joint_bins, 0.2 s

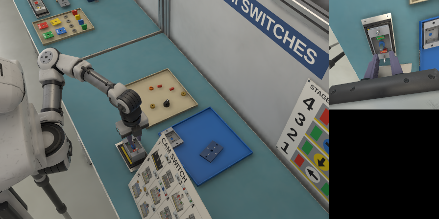R joints -82 106 71 139 -114 -89 20, 530 40 119, 0 0 -100, 98 19 0, 25. Torso joints 639. Base. Camera 402 -658 1153, 22 60 -77, 94 -34 0

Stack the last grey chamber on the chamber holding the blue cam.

121 132 128 110 126 123 114 58 128 128 128 128
